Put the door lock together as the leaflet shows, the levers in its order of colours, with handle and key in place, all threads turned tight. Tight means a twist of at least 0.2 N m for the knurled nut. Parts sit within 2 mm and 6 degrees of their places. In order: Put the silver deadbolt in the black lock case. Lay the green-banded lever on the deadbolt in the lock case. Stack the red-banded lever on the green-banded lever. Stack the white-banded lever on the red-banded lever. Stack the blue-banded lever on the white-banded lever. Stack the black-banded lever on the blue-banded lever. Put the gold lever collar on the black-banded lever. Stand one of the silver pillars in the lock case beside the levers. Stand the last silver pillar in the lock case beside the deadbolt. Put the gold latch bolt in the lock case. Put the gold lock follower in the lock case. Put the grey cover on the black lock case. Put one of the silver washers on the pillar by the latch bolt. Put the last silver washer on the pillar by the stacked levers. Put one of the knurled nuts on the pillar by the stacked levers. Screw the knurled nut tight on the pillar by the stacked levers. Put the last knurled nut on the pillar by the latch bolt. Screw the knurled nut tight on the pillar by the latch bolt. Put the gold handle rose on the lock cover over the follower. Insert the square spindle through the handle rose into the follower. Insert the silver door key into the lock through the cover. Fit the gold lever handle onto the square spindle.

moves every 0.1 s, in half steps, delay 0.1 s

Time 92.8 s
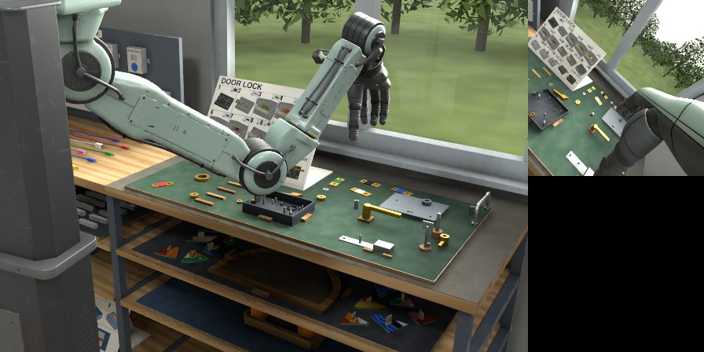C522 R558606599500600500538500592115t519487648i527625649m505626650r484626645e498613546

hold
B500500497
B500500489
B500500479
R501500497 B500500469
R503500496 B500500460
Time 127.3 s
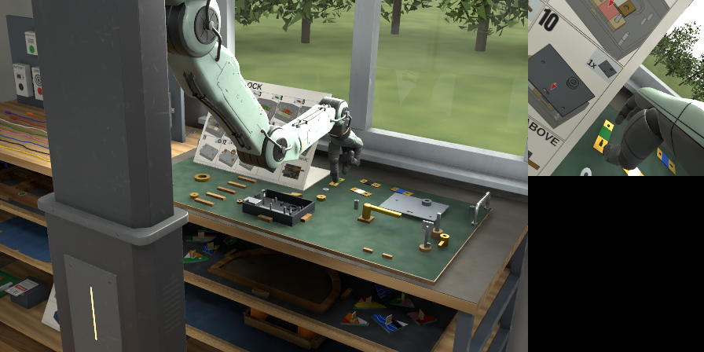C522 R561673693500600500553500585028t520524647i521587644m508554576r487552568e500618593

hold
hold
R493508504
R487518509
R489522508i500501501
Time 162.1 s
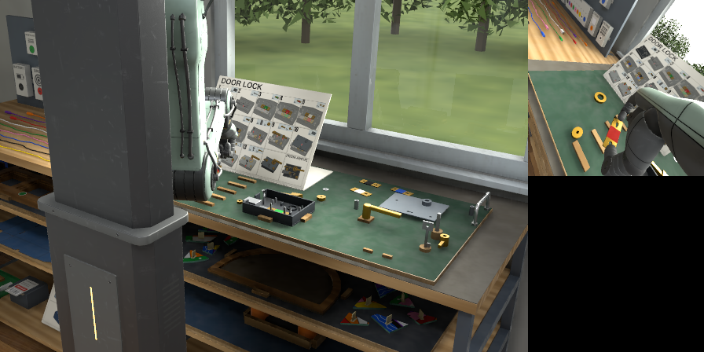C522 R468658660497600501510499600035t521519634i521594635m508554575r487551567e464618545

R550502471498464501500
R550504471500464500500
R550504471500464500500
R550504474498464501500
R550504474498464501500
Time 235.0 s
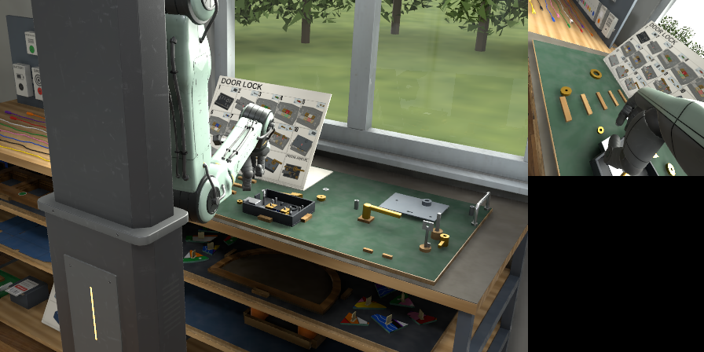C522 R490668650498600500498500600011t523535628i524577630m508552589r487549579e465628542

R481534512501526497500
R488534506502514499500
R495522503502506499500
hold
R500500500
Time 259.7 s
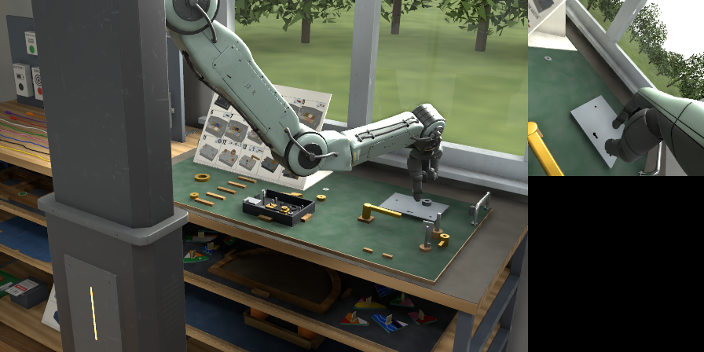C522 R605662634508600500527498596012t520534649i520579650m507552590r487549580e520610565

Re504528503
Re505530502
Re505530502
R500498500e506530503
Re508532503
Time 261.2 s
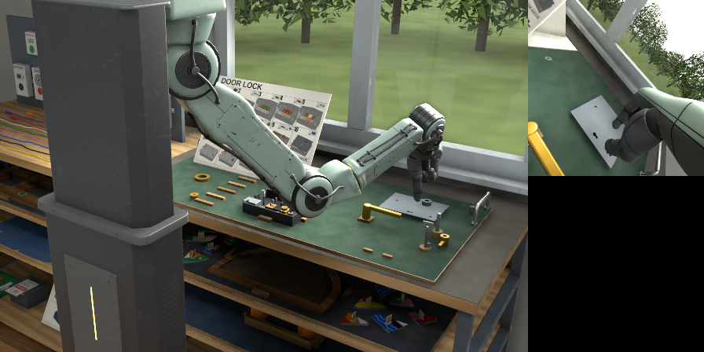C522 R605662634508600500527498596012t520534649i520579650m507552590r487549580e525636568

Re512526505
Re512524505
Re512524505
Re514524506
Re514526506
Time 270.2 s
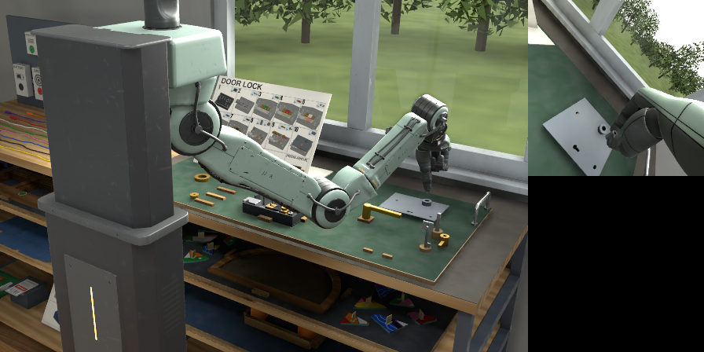C522 R613659641510600498538498592000t519543648i522568651m508554575r487552567e536646577

R500500500e488482495
R500498500501500497500e490484494
Re491488496
hold
hold
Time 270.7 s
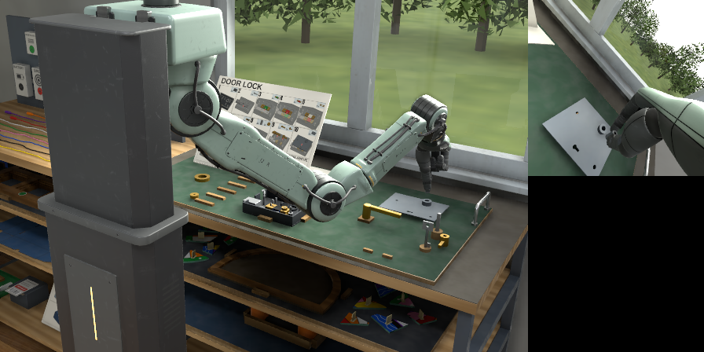C522 R613659641510599498538498592000t519543648i522568651m508554575r487552567e533641575

hold
hold
R470494502500498500500
R438492503500496500500
R415494506502496499500
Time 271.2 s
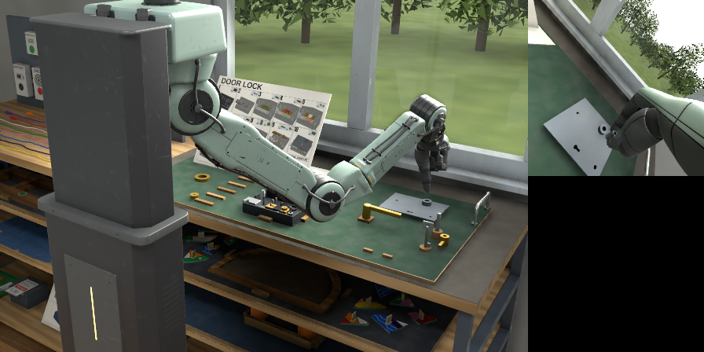C522 R611658641511599498537498593000t519543648i522568651m508554575r487552567e531642575

R404494507503494501500
R395494507501494502500
R392494509501494502500
R391496507501494502500
R391498507501494502500
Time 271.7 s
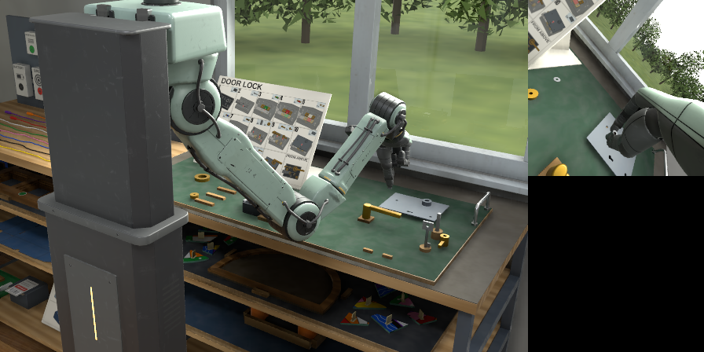C522 R585657643512599501533495594000t519543648i522568651m508554575r487552567e517655574

R389498508501494502500t502512497i503485495
R390500510501494502500
R390500510501492502500
R389502508501492502500
R391502507501494502500
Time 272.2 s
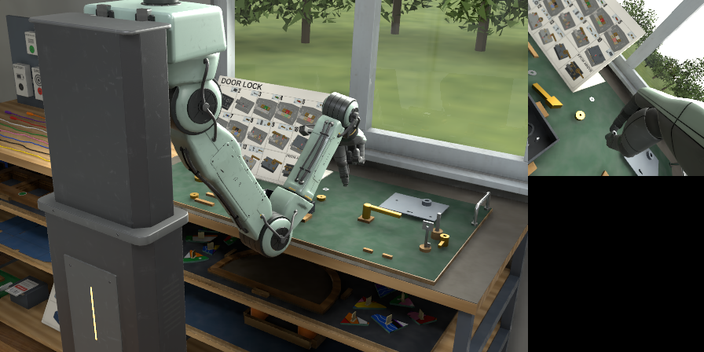C522 R558656645512599503528494596000t519542649i523567651m508554575r487552567e502664573

R391504507501494502500
R392504509501494502500
R391506507501494502500
R400508507501494502500
R409508507501494502500
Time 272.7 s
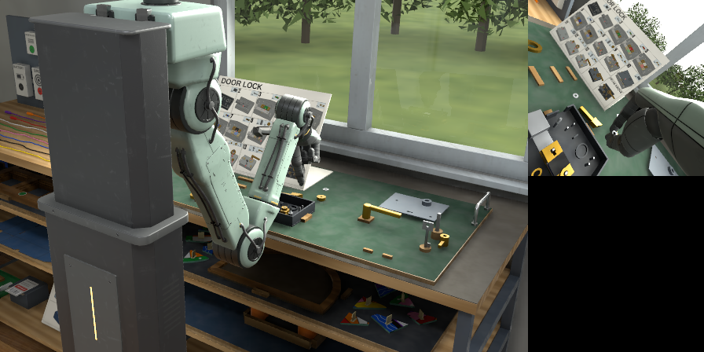C522 R525657647512599505522492597000t519542649i523567651m508554575r487552567e486670571

R421510505
R435510505501496502500
R450512504
R465512502
R482508500t503513496i501487495
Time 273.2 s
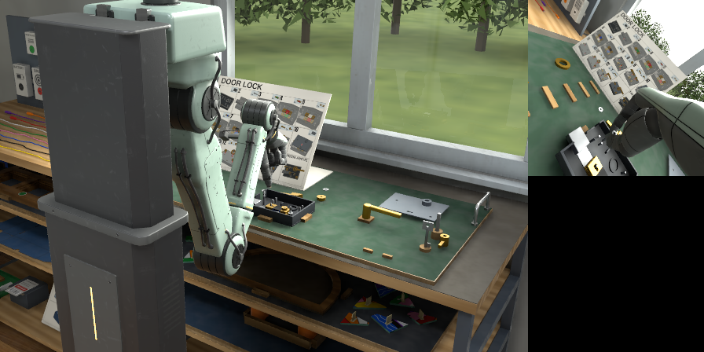C522 R506660649512599506519491598000t519542649i523567651m508554575r487552567e476674567

hold
hold
R501500502
hold
R499500503497500499500
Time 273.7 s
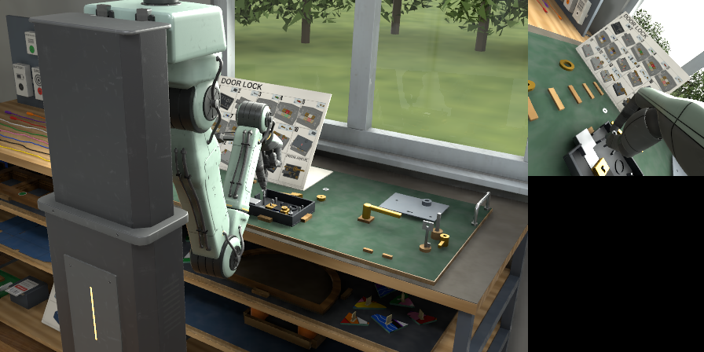C522 R502661649511599506518492598000t520542649i522567651m508554575r487552567e475674565

R499502503495500498500
R501506502
R502510499
R502512499
R500516500
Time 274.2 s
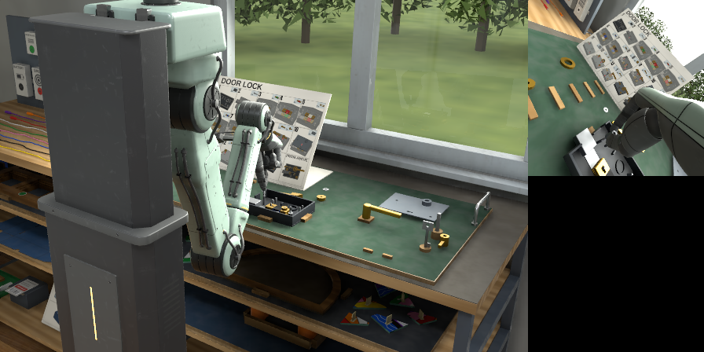C522 R502662649512599504518494598000t520542649i522567651m508554575r487552567e474674566

R500524500
R500532500
R500532500
R500528500
R500516500
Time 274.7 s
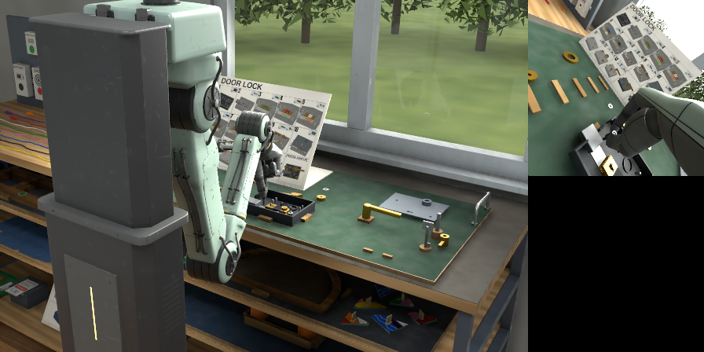C522 R502669649512599504518494598000t521542649i522567651m508554575r487552567e472675561

R500504500t500513496
hold
hold
Rt501507498i501493498
Rt501500500i500499500
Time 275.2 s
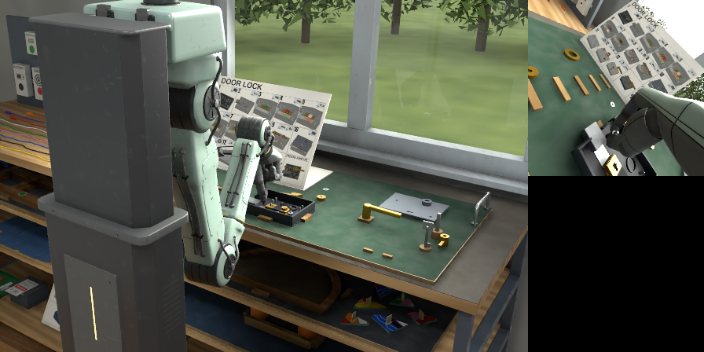C522 R502672649512599504518494598000t520542649i522567651m508554575r487552567e472676559

Rt501499500i500501500
hold
Rt500499500i500501500
Ri500501500
Rt500495499i499505499m500500501r500500501
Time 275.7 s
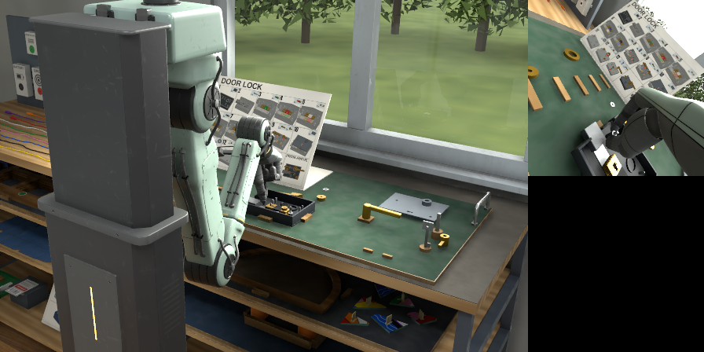C522 R502672649512599504518494598003t520540649i522569651m508554575r487552567e472676559

Ri499507499m500500502r500498506
Rt499497500i499506500m500498508r500496508
Rt499500500m500496508r500497508
R500494500t499502500m500499508r500499506
R500484500t500502500i500499500m500501505r500500504
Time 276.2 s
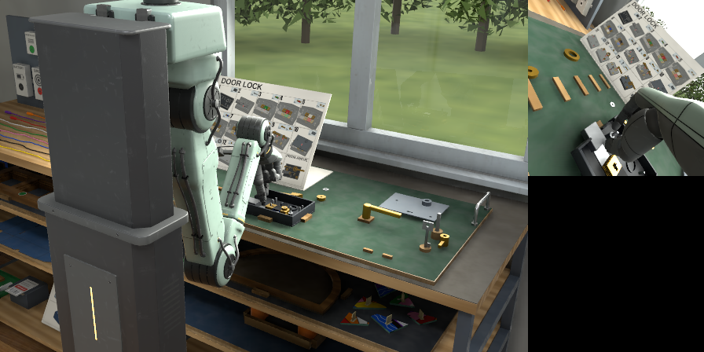C522 R502672649512599504518494598010t520535649i521576651m508552582r487548575e472676559

R500472500m500502504r500500503
R500462500m500500503
R500468500m500500502
Rm500500502
R500498500
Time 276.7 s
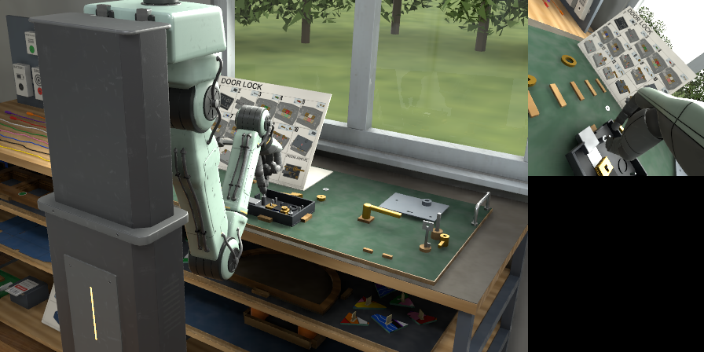C522 R502665649512599504518494598007t520537649i521575651m508552588r487548579e474674565

hold
hold
Rt505502500i500503500m500500501
Rt532515497i498530500m499503520r500499508
Rt555537482i501563491m496532553r498510539
Rt555556463i511584472m495594552r494559563
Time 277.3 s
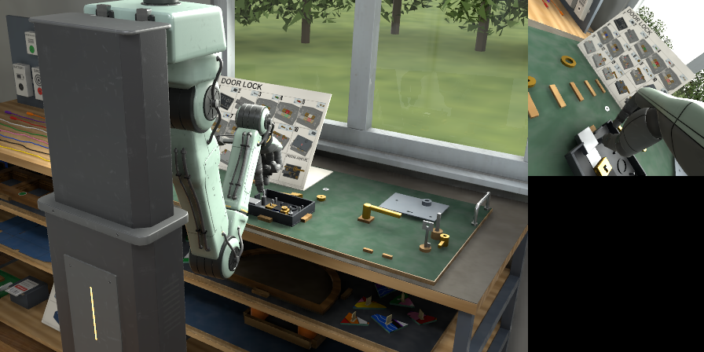C522 R502664649512599504518494598009t539544648i520591652m508553602r487547584e474674565

Rt527565449i512560472m499626510r491612539
Rt497554454i510532478r493610501
Rt490531472i506509491
Rt495510491i504502498m501508493
Rt498496506i503491508m500470520r501493505
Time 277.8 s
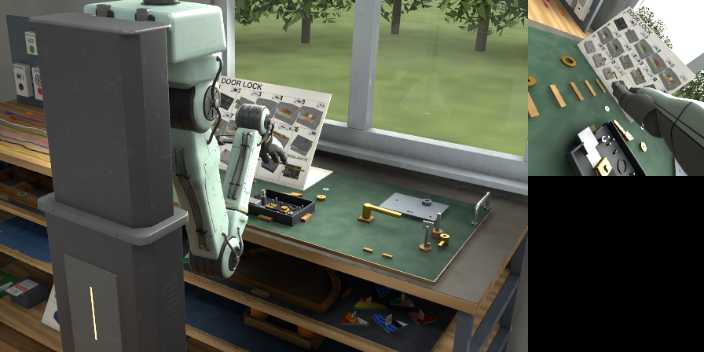C522 R502664649512599504518494598034t575621589i533667622m506681625r478666624e474674565

Rt491486518i503479517m500404521r504436522
Rt479479521i503473519m501373474r508386492
Rt470478516m501404431r508394444
Rt476489505i501488506r507442432
Rt486492502i500491504r502488458
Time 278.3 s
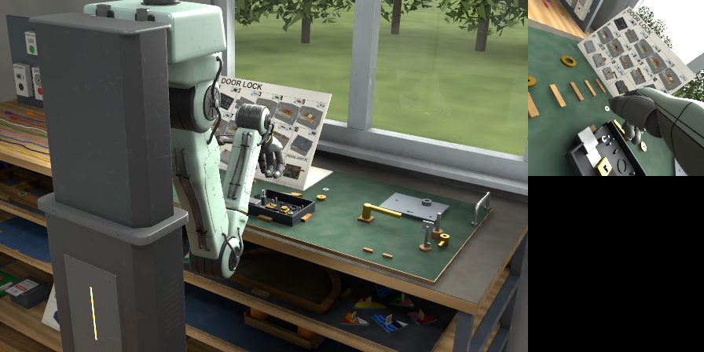C522 R502664649512599504518494598000t549599612i537639642m507548594r487546600e474674565

Rt497496502m500500492
Rr499501493
R512500496499504503500t500498501
R532502488498512505500t500499499
R547506482497520511500t499499499
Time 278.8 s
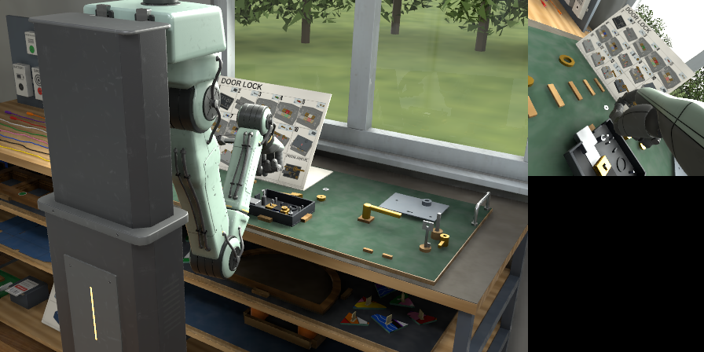C522 R503664649511599504520494598000t542594614i537632645m507548578r486545573e474674565

R549512481498526513500
R540518486498524513500
R528522490498516510500
R517518493500510504500
hold
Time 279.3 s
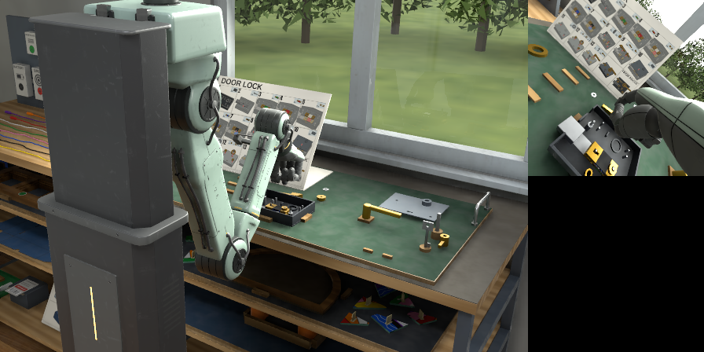C522 R514668644500600500538499592000t541593613i537632645m507548577r486545571e478674564

hold
hold
hold
R500516500
R500530500
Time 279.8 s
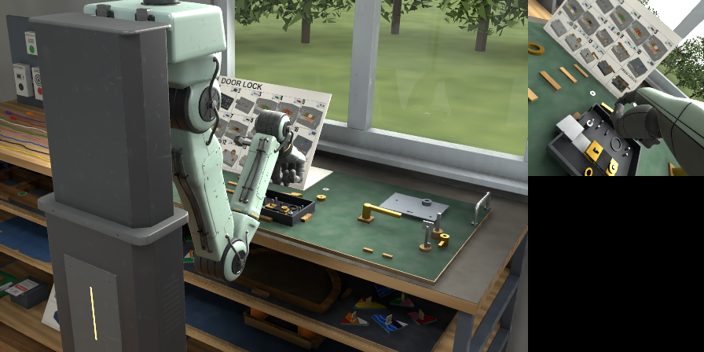C522 R515669644500600501540499591000t541593613i537632645m507548577r486545571e477674563

R500532500
R500522500
R500514500
hold
hold
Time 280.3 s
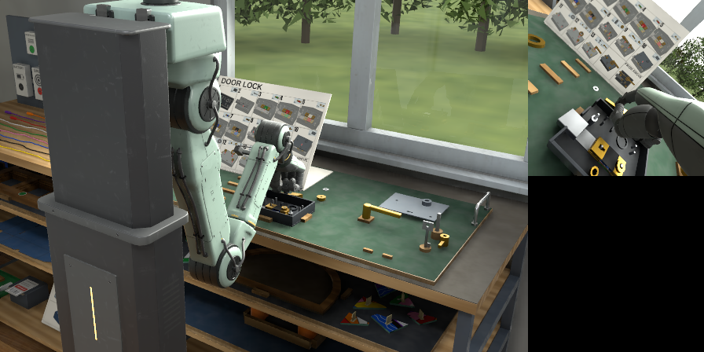C522 R515675644500600501540499592000t541593613i537632645m507548577r486545571e475676559

R500502500498500501500
hold
R501502502i499499500
R506502512
R513502525
R514502527
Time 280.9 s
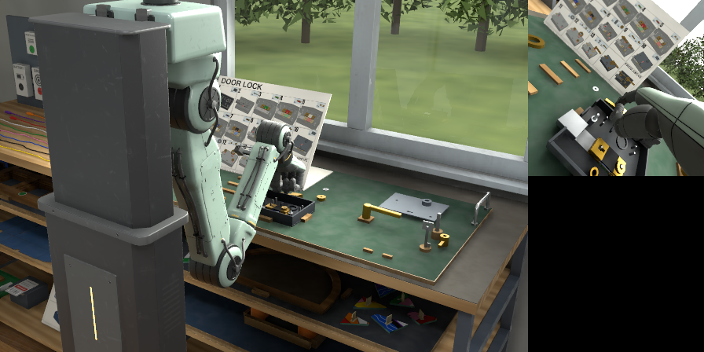C522 R515675645500600501540499592000t541593613i537631645m507548577r486545571e475675559

R511502521
R506502511i500500501
hold
Ri500501500
hold
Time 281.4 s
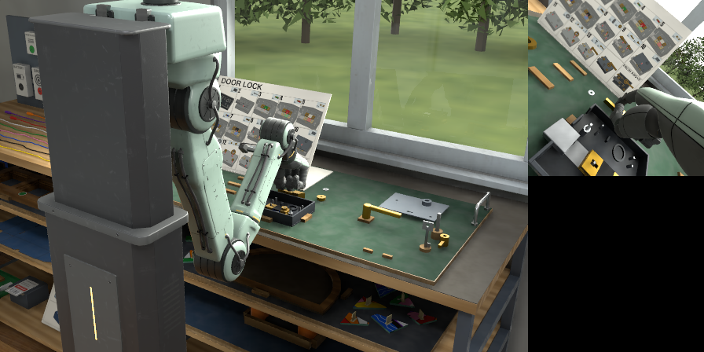C522 R517675649500600501540499592000t541593613i537630646m507548577r486545571e477674563

R501502502i500502499
R501486502
R500470500
R498460501
R498462501
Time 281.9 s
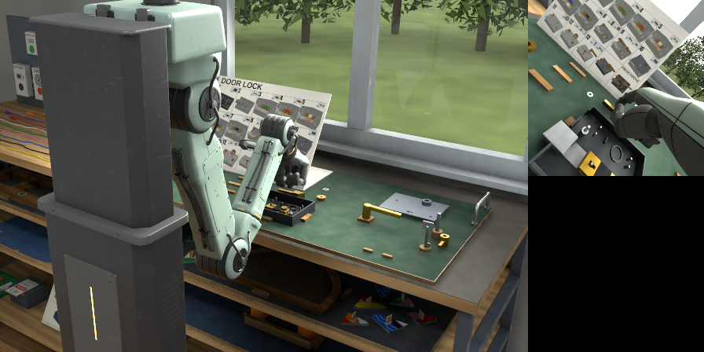C522 R518672649500600501540499592000t541593613i537632645m507548577r486545571e478674565

R500476500
Ri500499500
hold
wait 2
Rt500493510i498500501
Rt496465530i492498502m501501504r500501501
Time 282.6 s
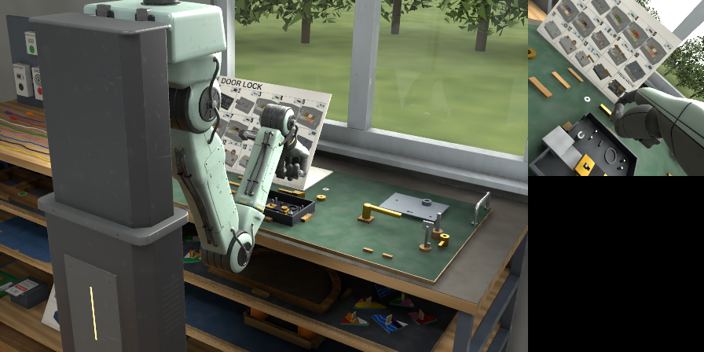C522 R517667649500600500540500592000t541593613i537631645m507548577r486545571e480672568

Rt489431537i489495503m501501506r500502504
Rt482411525i487494502m501503510r501502505
Rt483433509i491495502r501502505
Rt488456497m500503505r500502505
Rm500502503
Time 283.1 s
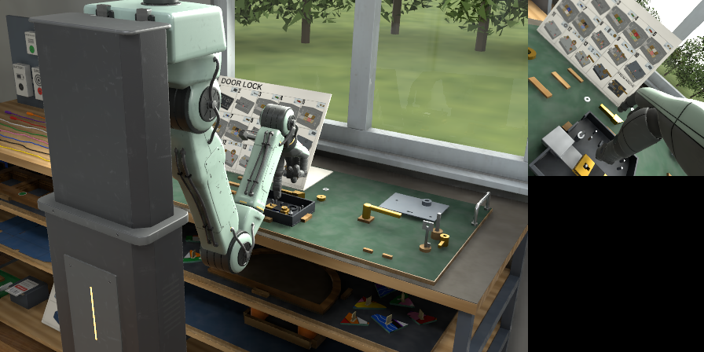C522 R517667649500600500540500592063t525506652i522626648m508550587r487547576e480672568

Ri499500500
Ri499500500
Rt499503501i499495502
R504494512500504500500t499507501i499491502
R510484528500508500500t500511501i500489501
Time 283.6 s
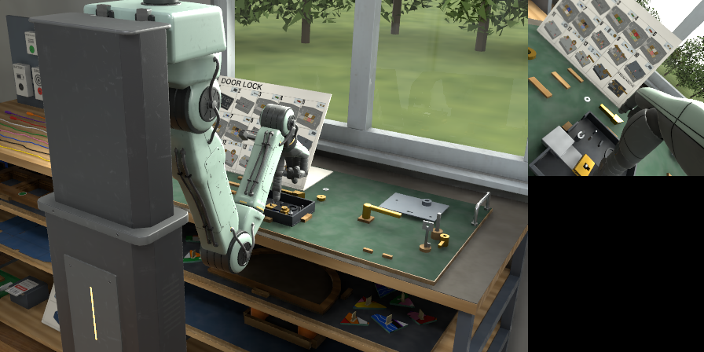C522 R517667649500600500540500592081t520488648i520624649m508552590r486549580e480672568

R518486543500512500500t500511500i500490500
R521496550500516500500t500511500i500491500
R519506549500516500500t500510500i500490500
R515512542500514500500t500510500i500489500
R511520530502510499500t500511500i500489500
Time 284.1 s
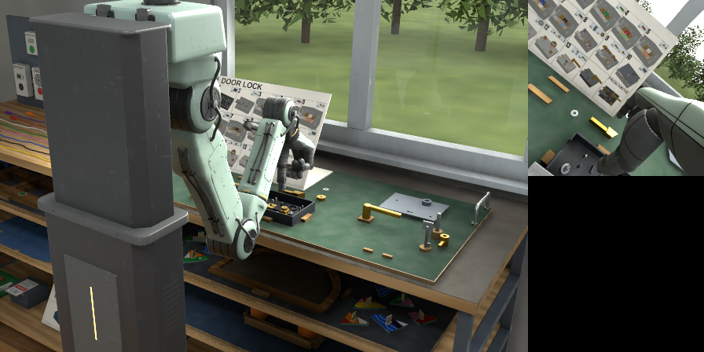C522 R522665660499600500551500586056t520505649i519607650m508552590r486549580e483668578

R507522519501506497500t500510500i500489500
R503518510t500510500i500489500
R502506504502502499500t500509500i500489500
Rt500509500i501489500
Rt500510500i501489500
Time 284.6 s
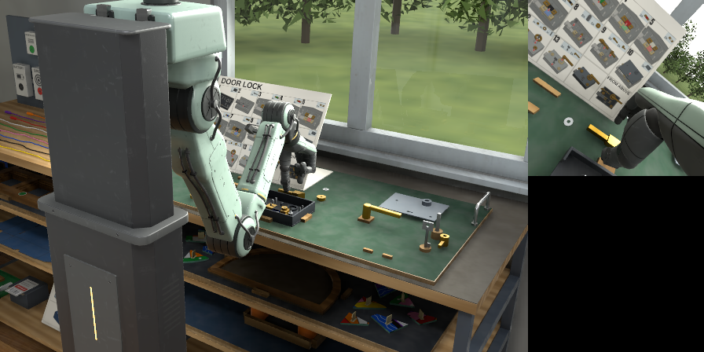C522 R524669666500600500555500583034t520518649i519591650m508552590r486549580e483668579

Rt500510500i501489500
Rt500510500i500494500
Rt500509500i500495500
Rt500503499i500495499m500500499r500500499
Ri500498500m500501500r500499500
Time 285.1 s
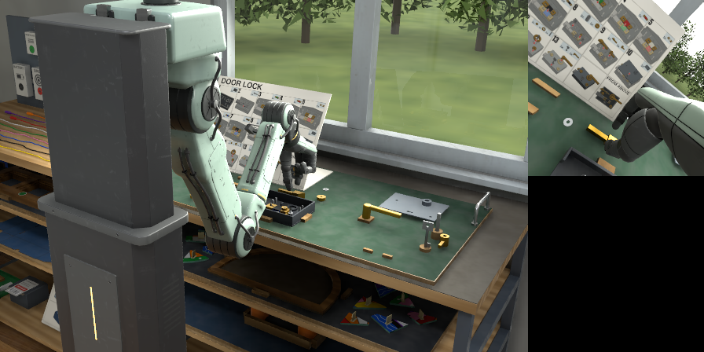C522 R524669666500600500556499583011t520534649i521577650m508552590r486549580e482668579

Rt500502500i500499500m500501500r500500501
Rt500504499i500497499m500500499r500501500
Rt500499500i500499500m500499500r500501500
Rt500501500i500501500
Rt500502500i500499500
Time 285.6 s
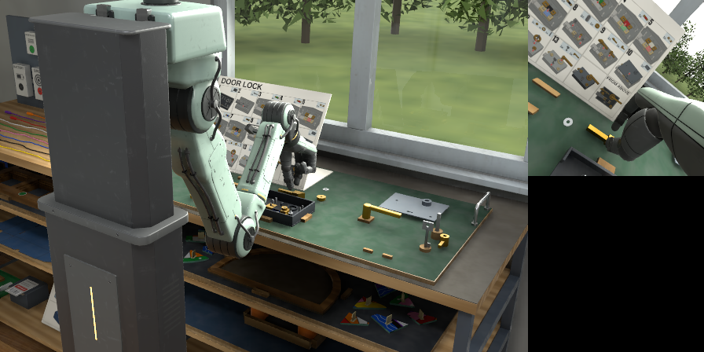C522 R524669665500600500556499583007t520537648i521573650m508552589r486549579e482668579

Rt500505499i500497499m500500499r500500499
Rt500502500i500499500
Rt500497500i500504500m500501500r500499500
Rt500495501i499506501m500500501
hold
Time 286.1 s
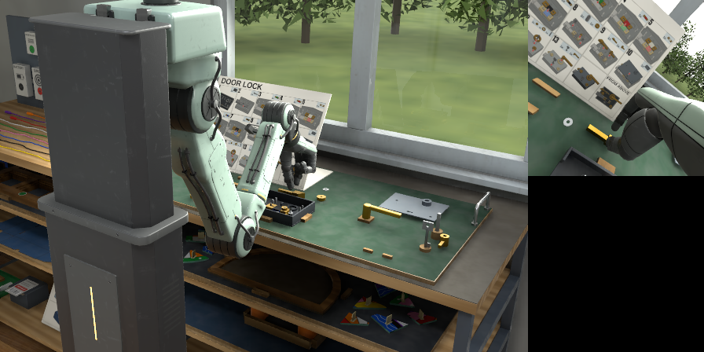C522 R524669665500600500556499583006t520538648i521574650m508553589r487548579e482668579

hold
hold
Ri500501500
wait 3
R491506505
R484514508
R488522506
